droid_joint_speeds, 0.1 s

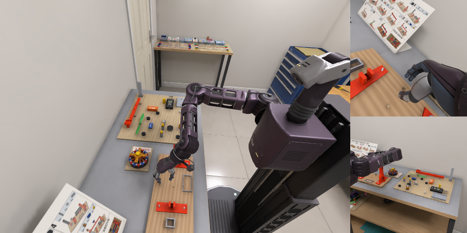R joints 90 16 -106 107 46 -63 96, 482 93 945, -4 16 -99, 97 23 0, 34, tips 12 16 104, 20 63 105, 5 63 106, -8 34 55, -18 33 50. Torso joints 683. Base. Camera 441 433 1614, 3 -75 -66, -100 -7 4

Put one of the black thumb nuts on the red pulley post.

[0.14, 0.63, -0.16, -0.04, 0.34, 0.69, -1.10, 0.58, 0.000, 0.000, 0.000, 0.000, 0.000, 0.000, 0.000, 0.000, 0.000, 0.000, 0.000, 0.000, 0.000, 0.000, 0.000, -0.004, 0.000, 0.000, 0.00]
